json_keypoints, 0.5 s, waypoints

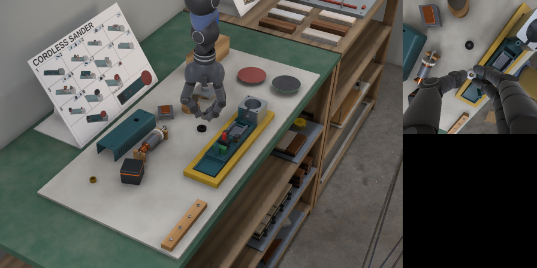R 699 -175 126, 1 0 -100, -98 -18 -1, 9, tips 0 -16 176, 15 16 178, -15 15 178. Base. Camera 438 1167 1158, 15 -76 -63, -98 -19 0
{"arm": {"points": [696.9, -175.3, 246.3, 713.0, -172.6, 126.5, 684.2, -177.9, 126.1], "thumb": [0.0, -16.5, 176.3], "index": [15.2, 15.6, 177.9], "middle": [-15.2, 14.9, 178.0]}, "base": [0.0, 0.0, 0.000]}

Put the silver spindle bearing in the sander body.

{"arm": {"points": [606.1, -269.9, 244.7, 616.1, -268.1, 124.7, 596.4, -271.6, 124.7], "thumb": [0.0, -12.6, 174.5], "index": [15.2, 10.7, 176.2], "middle": [-15.2, 11.1, 176.8]}, "base": [0.1, 0.1, 0.001]}
